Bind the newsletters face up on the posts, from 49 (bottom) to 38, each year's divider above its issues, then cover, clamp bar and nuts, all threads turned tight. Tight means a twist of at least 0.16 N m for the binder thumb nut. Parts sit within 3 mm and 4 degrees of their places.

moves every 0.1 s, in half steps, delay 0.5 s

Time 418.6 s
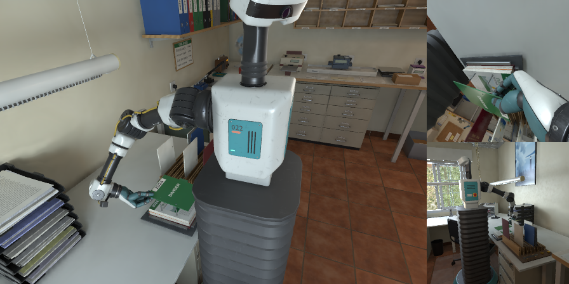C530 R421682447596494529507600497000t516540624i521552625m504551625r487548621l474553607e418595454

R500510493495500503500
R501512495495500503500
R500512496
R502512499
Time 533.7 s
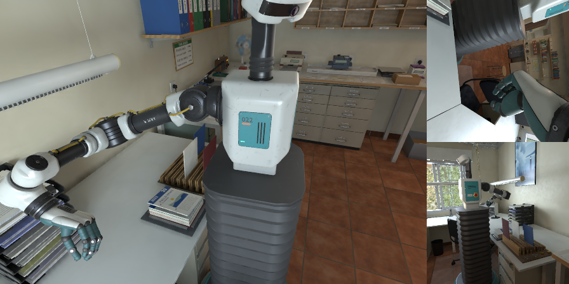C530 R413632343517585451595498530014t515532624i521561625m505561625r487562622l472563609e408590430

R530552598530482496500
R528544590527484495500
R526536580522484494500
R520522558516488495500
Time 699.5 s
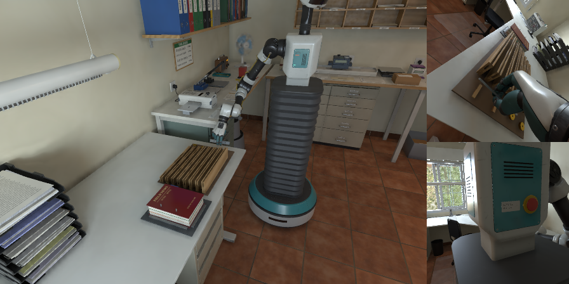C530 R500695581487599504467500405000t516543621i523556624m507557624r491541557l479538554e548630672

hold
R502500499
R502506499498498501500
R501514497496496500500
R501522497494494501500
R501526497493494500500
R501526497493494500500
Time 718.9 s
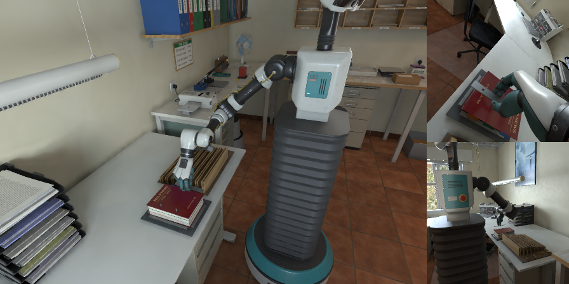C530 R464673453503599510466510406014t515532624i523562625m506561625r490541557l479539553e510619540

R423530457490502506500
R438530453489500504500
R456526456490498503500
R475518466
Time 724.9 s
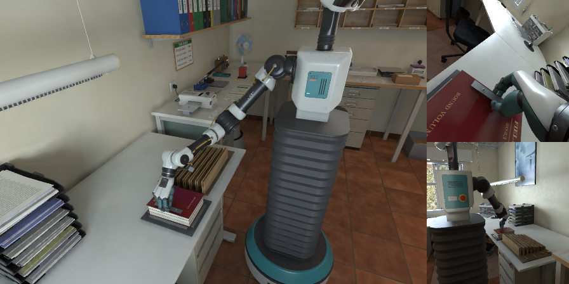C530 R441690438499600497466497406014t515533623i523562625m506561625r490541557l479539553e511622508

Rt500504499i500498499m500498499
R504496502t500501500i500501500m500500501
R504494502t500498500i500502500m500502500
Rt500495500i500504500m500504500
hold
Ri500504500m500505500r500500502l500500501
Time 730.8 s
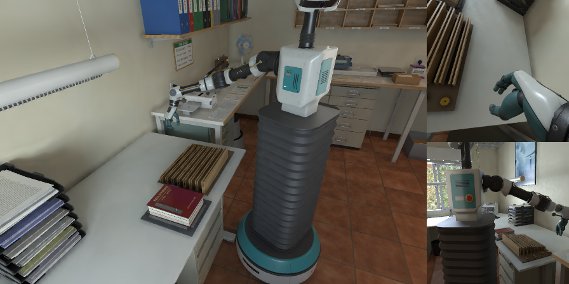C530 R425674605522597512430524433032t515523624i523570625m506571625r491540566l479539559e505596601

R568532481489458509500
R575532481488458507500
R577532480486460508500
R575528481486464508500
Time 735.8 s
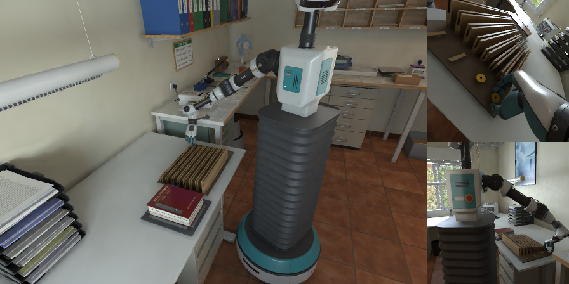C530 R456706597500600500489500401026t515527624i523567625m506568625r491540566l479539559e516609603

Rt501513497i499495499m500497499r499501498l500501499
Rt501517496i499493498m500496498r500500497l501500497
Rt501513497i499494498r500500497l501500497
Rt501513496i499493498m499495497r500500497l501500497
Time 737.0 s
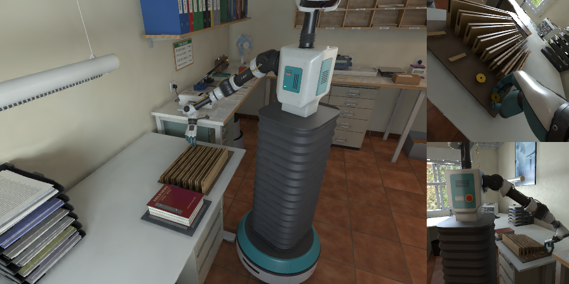C530 R456706597500600500489500401018t515531624i524564625m506563625r490540561l479539555e516609603

R502486499
R501474502501502502500
R499460503r500502499l500501499
R501444502
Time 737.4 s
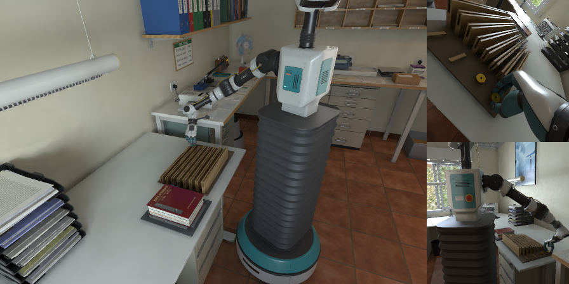C530 R456706597500600500489500401018t515530624i523564625m506563624r491541558l479540552e516609603

R503434498499500503500
R504426491498496501500
R500424484496488498500t501513496
R491416477494476494500i499492498
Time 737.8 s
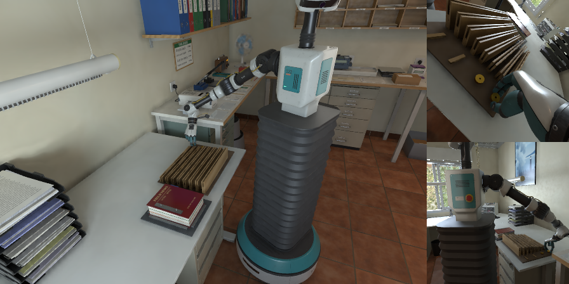C530 R456703598500600501488501401018t515530624i523564625m506563624r490541556l478541551e517607605

R486412473492466495500t501515495i499491497m500494498
R482404473491454493500t501516495
R485404479493448492500t501517495i499490497m500492498
R489412486497450490500m500492497
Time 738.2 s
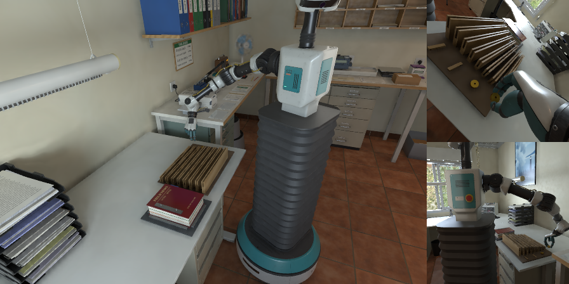C530 R456691597499600500490500401018t515530624i523564625m506563624r490543556l478542551e517594615

R495426491499458491500t502517495
R498448492502470492500
R500466493504478495500
R503484494
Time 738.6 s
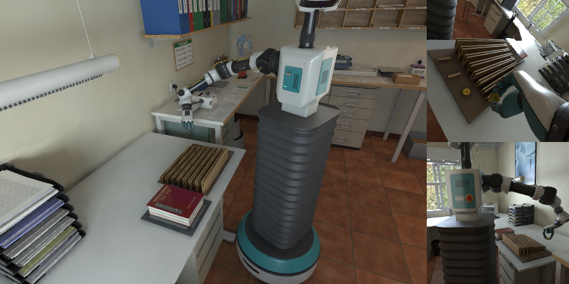C530 R453675592503600496515495401018t514531624i524564625m506563625r490543556l478542551e511584615

R505490497502496499500
hold
hold
R503496498t503518494
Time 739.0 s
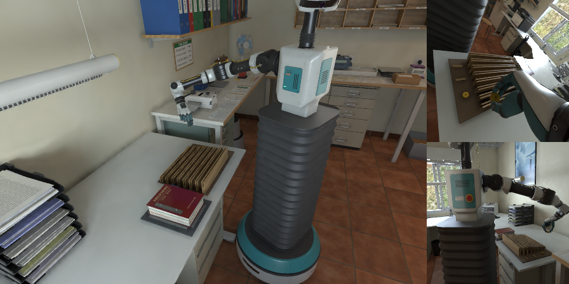C530 R451662591510599497540493408017t514531624i524563625m506563625r490543556l478542551e507586610

hold
hold
B502501503
B509505511
B518511522
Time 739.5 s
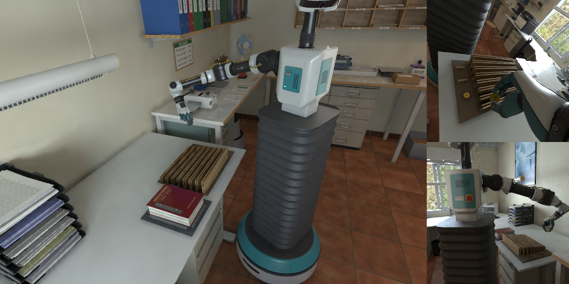C530 R451661591511599498543494410017t514531624i524563625m506563625r490543556l478542551e507587609

B527516534
B535521544
B541525552
B545528557
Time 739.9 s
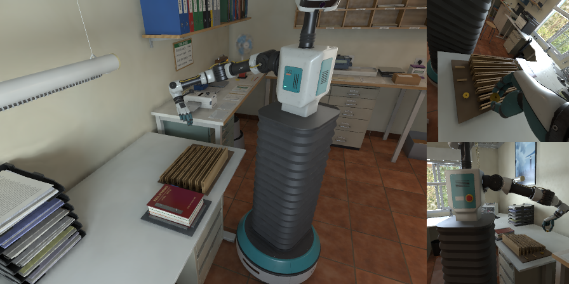C530 R451661590510599498543494410017t515531624i524564625m506563625r490543556l478542551e506587608

B547531562
B546530561
B545528558
Rt503517495i497490497 B541525552
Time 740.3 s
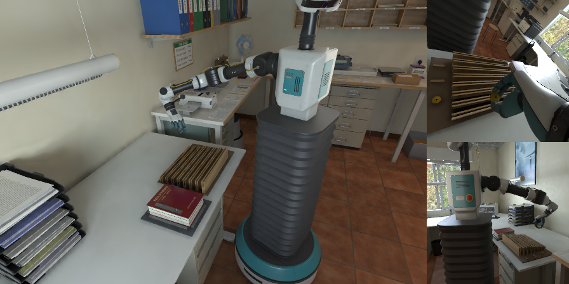C530 R440661560511599499552494415017t515531624i524564625m506563625r490543556l478542551e495587588

B535522545
B528517536
B518511524
B509505512
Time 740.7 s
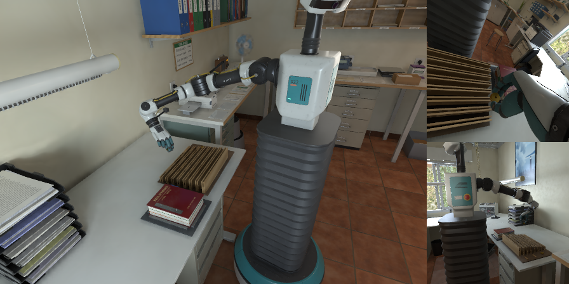C530 R431661509511599502567494426017t515531624i524564625m506563625r490543556l478542551e480587548

hold
hold
hold
hold
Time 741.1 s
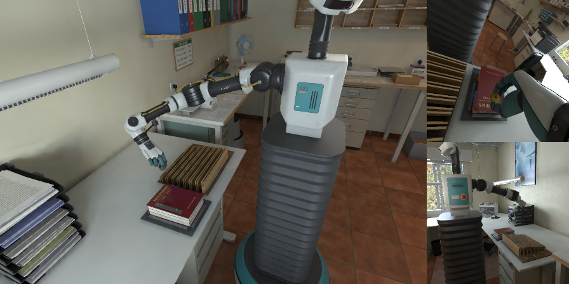C530 R429661473510599503575494434018t516530624i523564625m506562625r490543556l478542551e473587515

hold
hold
Rt501518494
hold
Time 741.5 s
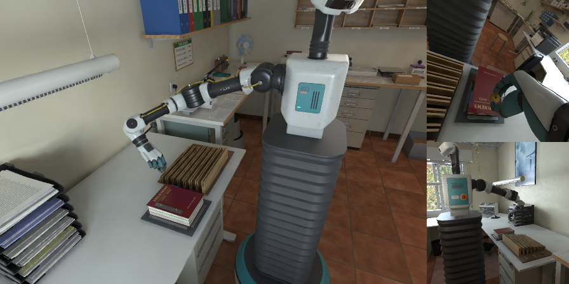C530 R429661472510599502576494435018t516530624i523564625m506562625r490543556l478542551e473587510

hold
R511498491500494500500
R517502478501488502500
R524512462499478503500
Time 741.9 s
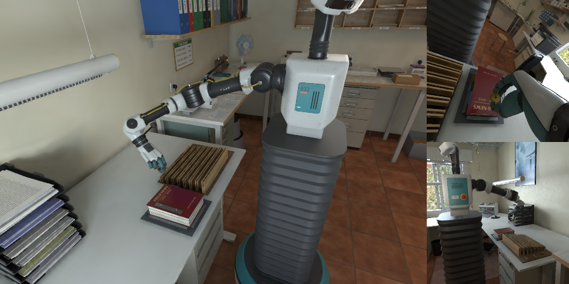C530 R429661471510599503576494435018t516530624i523564625m506562625r490543556l478542551e473587510

R530522452500472504500t500517495
R538534443498464504500
R541544436499462505500
R544550432497462506500
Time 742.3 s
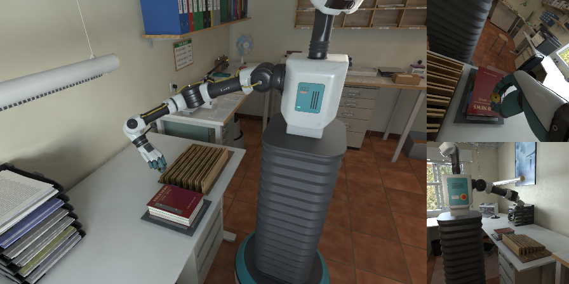C530 R430662470510599503577494437018t515531624i523564625m506562625r490543556l478542551e473587510

R545552431496464505500
R547548430496464505500
R548542428496464505500
R544530432496468505500
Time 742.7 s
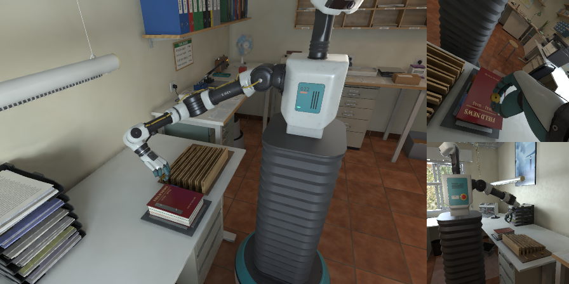C530 R435667461507600504589495454018t514530624i523564625m506562625r490543556l478542551e475596505

R541520439496472505500
R531512454498480504500
R521504469499488503500
R511500487498494501500
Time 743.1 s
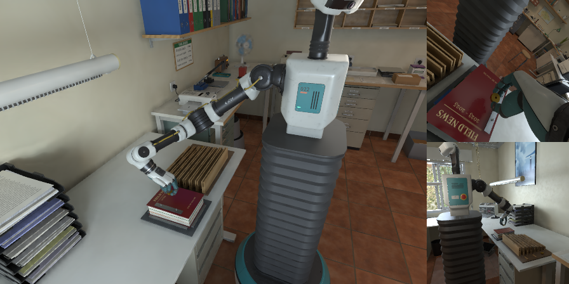C530 R443678447503600502597497477018t514530624i523564625m506562625r490543556l478542551e480611491

hold
hold
hold
hold
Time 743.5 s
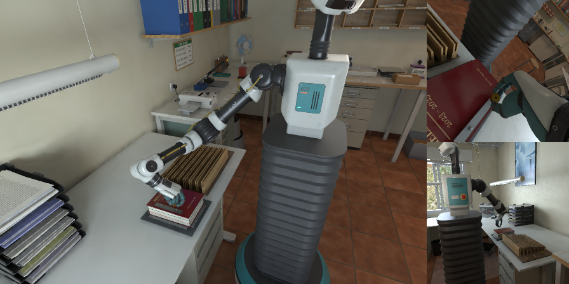C530 R450682436500600500600500494018t514530624i523564625m506562625r490543556l478542551e486618480

hold
hold
R503498501t503518495i499490497
R502498503
hold
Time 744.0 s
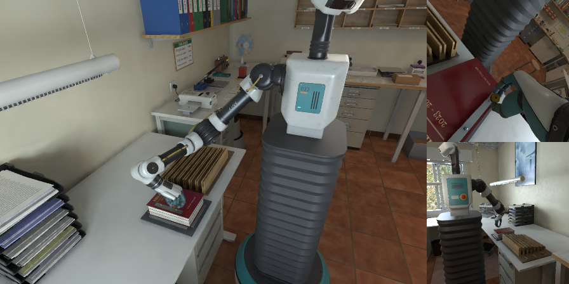C530 R450683434500600500600500496018t514530624i523564625m506562625r490543556l478542551e487619478

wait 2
R502500499
R502502499
R502506499
R502506499501500502500
R500508500
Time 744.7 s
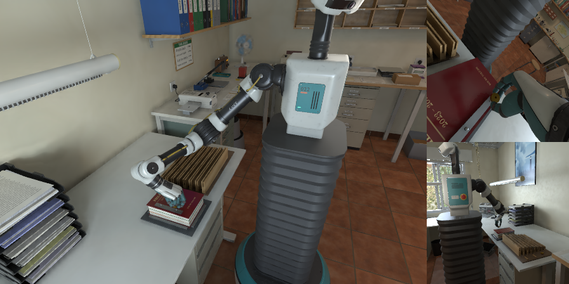C530 R450683435500600500600500496018t515530624i523564625m506562625r490543556l478542551e487619478

R500508500
R503508501
R503508501
R503508501
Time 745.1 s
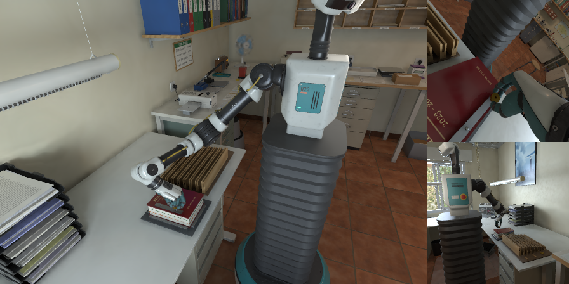C530 R450684435500600500600500496018t515530624i523564625m506562625r490543556l478542551e487619477

Rt501518494m500494498
hold
R503506501
hold
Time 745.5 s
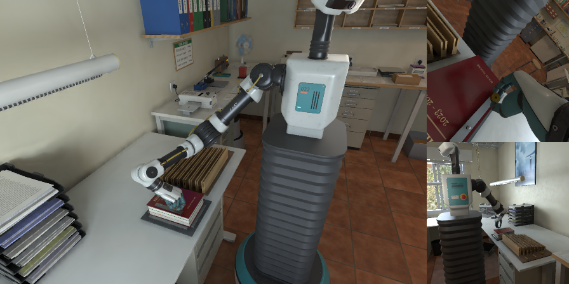C530 R450686435500600500600500496018t515530624i523564625m506562624r490543556l478542551e488619475

hold
R504502500
R504500500
R504498500
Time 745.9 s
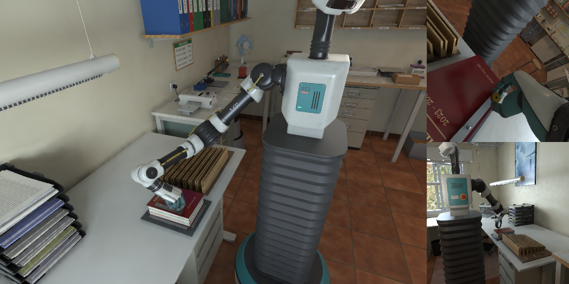C530 R450687435500600500600500496017t514531624i523564625m506562624r490543556l478542551e488619475

R504496500
hold
R504500500
R504504500
R506506499
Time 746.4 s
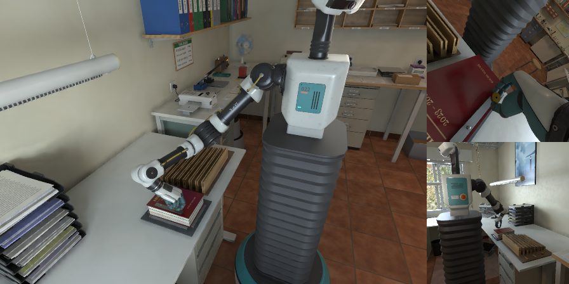C530 R450686435500600500600500496017t514531624i523564625m506562624r490543556l478542551e488619475

R504506500
R502502499
hold
hold
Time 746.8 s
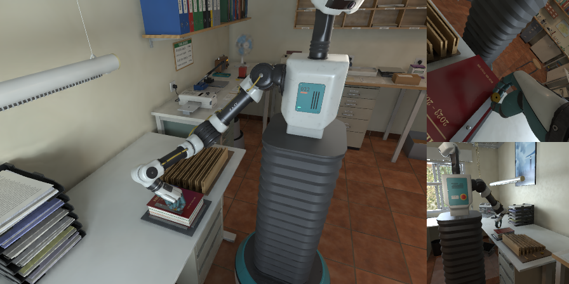C530 R450686434500600500600500496018t514531624i523564625m506563625r490543556l478542551e488619475

hold
R503496501500510500500t502519494i499488496m500492497
R504496502500522500500
R504496502500542500500i498488496
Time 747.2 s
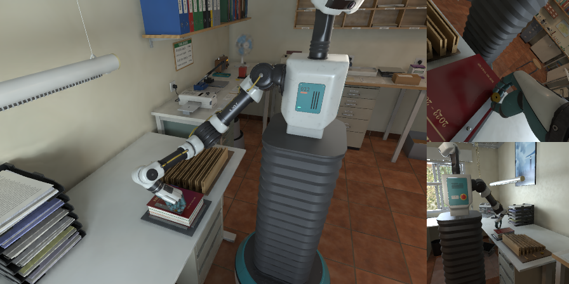C530 R450688434500600500600500496018t514531624i523564625m506563625r490543556l478542551e488620474

R504498502500562500500t503520493
R502498503498586501500
R502496503498604501500
R504496502498612501500
R503498501499610498500
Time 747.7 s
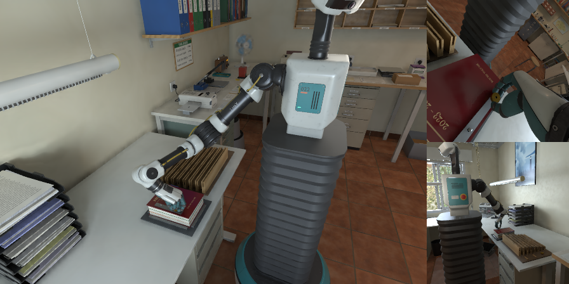C530 R450688434500600500599500490017t514531624i524563625m506563625r490543556l478542551e488620476

R503498501497598499500t505520493m500491496
R503498501498584501500
R503498501499576503500
R503498501500572500500
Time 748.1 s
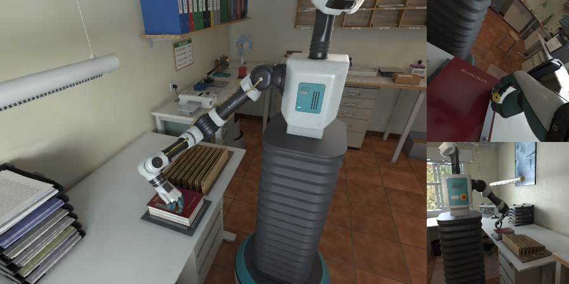C530 R450688435499600501581501441017t513531624i524563625m506563625r490543556l478542551e486617495

R503498501500568500500
R502498499500566500500
R502496499499566503500
R502496499499570503500
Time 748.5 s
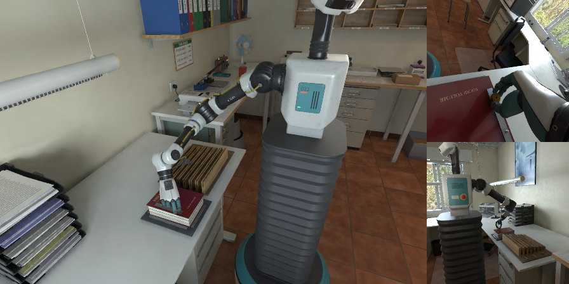C530 R450688435500600500527500404017t514531624i524563625m506563625r490543556l478542551e486608515

R502496499501576502500
R502498499501584502500
R502498499501596502500
R502496499501608502500
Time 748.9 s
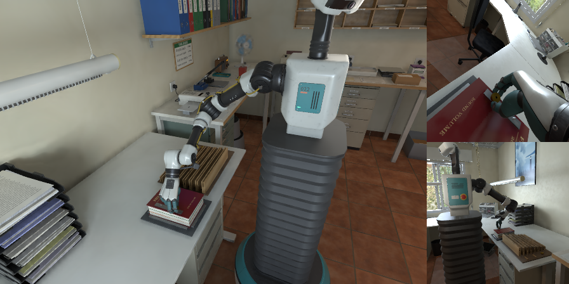C530 R450688435501600500480501402017t514531624i524563625m506563625r490543556l478542551e491609523

R502496499501614502500
R499496498504616502500
R499498498504616502500
R499496498503616501500
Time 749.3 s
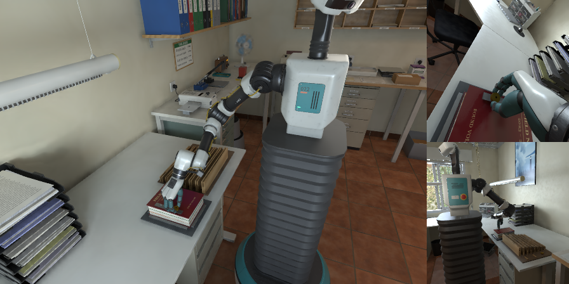C530 R450688435501600500436501423017t514531624i524564625m506563625r490543556l478542551e502619523

R500496500503616501500
R500496500503616501500
R500496500504616500500
R500496500504606500500t504521493m500493498
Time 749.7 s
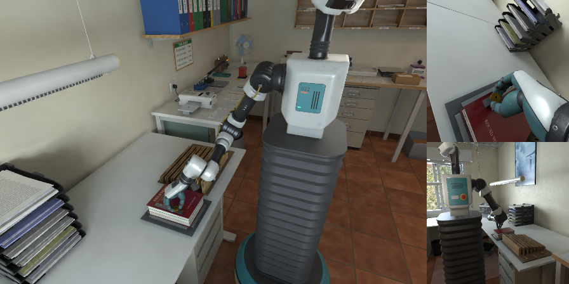C530 R451688435501600499401501487017t515531624i524564625m506562624r490543556l478542551e516634509

R500494500503582501500
R501494502503554501500
R501496502502528499500
hold
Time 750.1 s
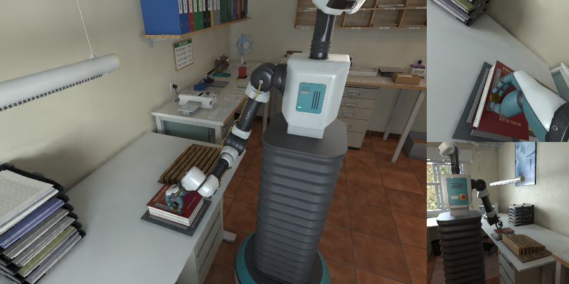C530 R451688435500600498420501560017t515530624i523563625m506562624r490543556l478542551e519640485

hold
Rt504518495i498491497m500494498
R501496502500496500500t502508498i499496499m500497499
R501496502500492500500t500499500i500501500m500501500
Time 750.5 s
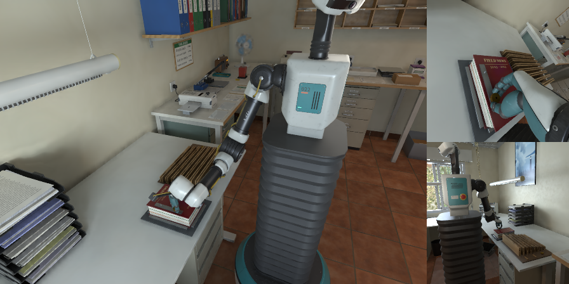C530 R450688435499600499465500594017t514530624i523563625m506562625r490543556l478542551e514637471

R501496502500486500500t500498500i500503500m500503500
R500496500503470501500t500496500i500505500m500505500
R503498501503450501500t500496500i500506500m500507500r500498504l500499503
R503498501500424500500t501496499m500505500r500499504
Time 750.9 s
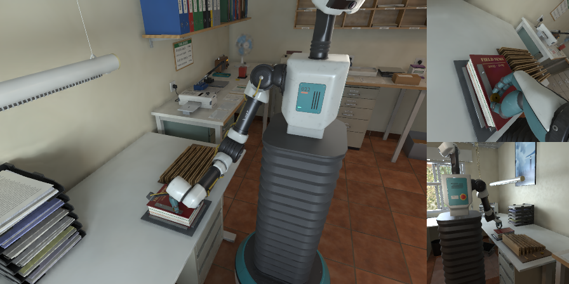C530 R451688435500600500470500595018t515530624i523563625m506562625r490543556l478542551e513636469

R503496501498404501500t501498500r500498507l501498506
R501496502498390501500t501500500l500499503
R503496501500388500500r500500503l501498503
R503496501500390500500t500501500r500500502l501499503
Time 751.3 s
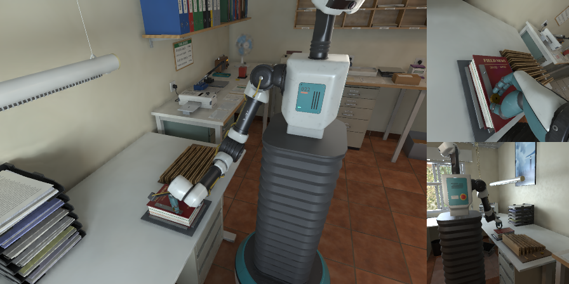C530 R450688435500600500460500592024t514526625i523566625m506565625r490543556l478542551e514637472

R502496499498390501500r500500502
R502496499498388501500
R501496497498388501500r500500502l500500501
R501496497499388498500
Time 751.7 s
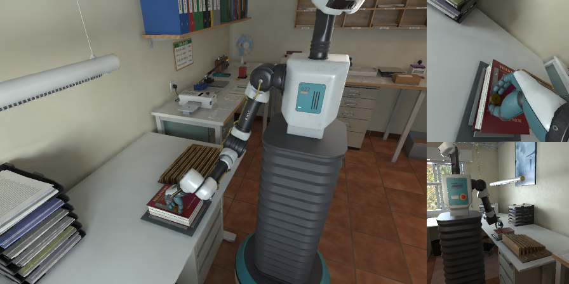C530 R450688435500600500415500553032t515523624i523570625m507570625r490541562l478540556e519640487

R501496497499390498500
R501496497499404498500
R501496497497418499500
R501496497497426499500
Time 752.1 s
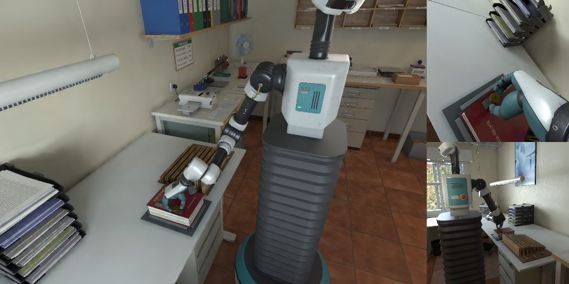C530 R450688435500600501402500481031t515524624i523570625m507570625r490541565l479539559e516634509

R500496500499432498500
R500496500502432499500
R499496498502434499500
R501496497499434498500
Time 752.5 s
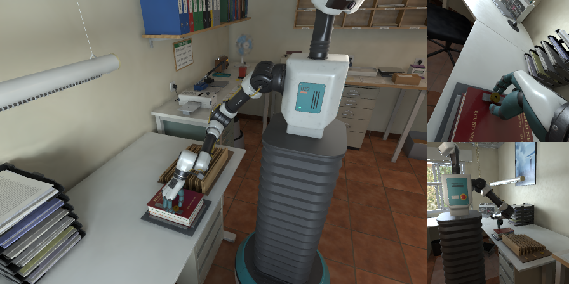C530 R450688435500600501440501420031t515524624i523570625m507570625r490541566l479539559e501619523

R501496497499430498500
R501496497499426498500
R502494496499416498500
R503494498502404499500
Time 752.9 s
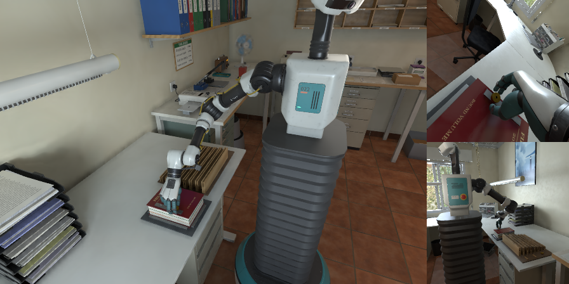C530 R450688435499600501483500401031t515524624i523570625m507570625r490541566l479539559e491609523

R503496498502394499500
R503496498502390499500
R505496497502400499500
R504494500502424499500
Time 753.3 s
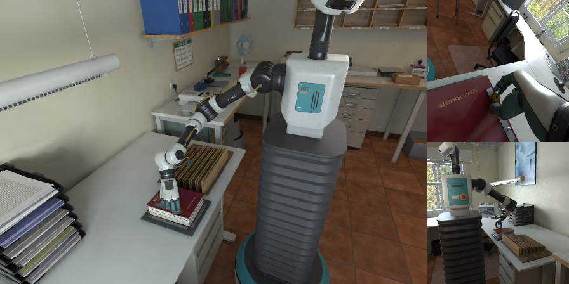C530 R450688435499600500530500405031t515524624i523570625m507570625r490541566l479539559e486608515

R505496501503452498500
R504496502503478501500
hold
hold
